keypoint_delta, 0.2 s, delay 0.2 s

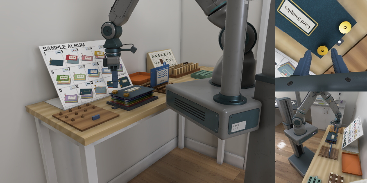R -107 243 937, 0 100 0, 5 0 -100, 40. Base. Camera 338, -1 29 96, 100 4 0

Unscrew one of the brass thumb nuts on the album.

R495529496500500496499500505 B500500500
